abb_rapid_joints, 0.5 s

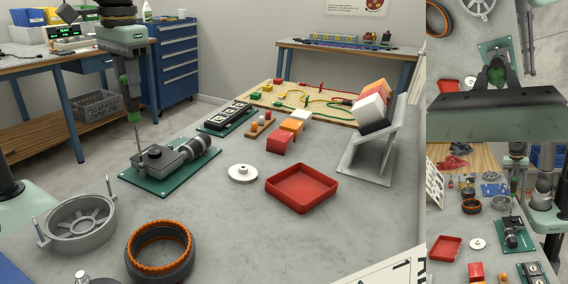R joints -42 4 5 88 0 87 -34, 331 315 233, 0 0 -100, -99 16 0, 31. Torso joints 365. Base. Camera 784 -44 415, -50 72 -48, 82 57 0
MoveAbsJ [-42.1,4.4,5.5,88.0,-0.4,87.4,-33.5], vmax, fine, tool0;
g_MoveTo 31.0;
Set_torso [364.6];
Set_base [0.0,0.0,0.0];

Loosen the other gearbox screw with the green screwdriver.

MoveAbsJ [-43.9,4.8,3.8,87.6,-0.1,87.7,31.3], vmax, fine, tool0;
g_MoveTo 21.5;
Set_base [0.0,0.2,0.0];
